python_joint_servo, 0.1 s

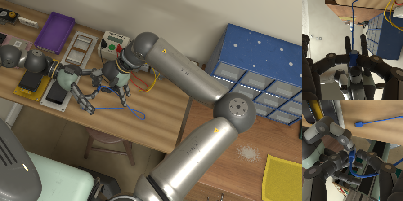R joints 99 34 -99 106 -60 28 -103, 453 -12 185, -26 45 -85, -2 -89 -46, 15, tips 0 -18 145, 23 103 129, 0 15 147, -23 101 131. L joints 73 56 -102 116 -7 24 -30, 446 -9 167, -1 -97 -26, 100 0 -1, 8, tips 0 15 128, 23 -79 145, 0 -11 130, -23 -82 144. Torso joints 742. Base. Camera 76 -232 1126, 38 4 -92, 31 -95 9
right.servo_j([1.730, 0.586, -1.726, 1.851, -1.055, 0.490, -1.797])
right.gripper.move(0.015)
right.move_thumb(0.000, -0.018, 0.145)
right.move_index(0.023, 0.103, 0.129)
right.move_middle(0.000, 0.015, 0.147)
right.move_ring(-0.023, 0.101, 0.131)
left.servo_j([1.272, 0.970, -1.786, 2.020, -0.129, 0.415, -0.518])
left.gripper.move(0.008)
left.move_thumb(0.000, 0.015, 0.128)
left.move_index(0.023, -0.079, 0.145)
left.move_middle(0.000, -0.011, 0.130)
left.move_ring(-0.023, -0.082, 0.144)
torso.move(0.742)
base.move(0.000, 0.000, 0.000)

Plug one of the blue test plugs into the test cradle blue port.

right.servo_j([1.727, 0.587, -1.726, 1.855, -1.054, 0.486, -1.794])
right.gripper.move(0.005)
right.move_thumb(0.000, -0.013, 0.145)
right.move_index(0.023, 0.103, 0.130)
right.move_middle(0.000, 0.009, 0.146)
right.move_ring(-0.023, 0.103, 0.129)
left.gripper.move(0.000)
left.move_thumb(0.000, 0.003, 0.122)
left.move_index(0.023, -0.080, 0.145)
left.move_middle(0.000, 0.007, 0.118)
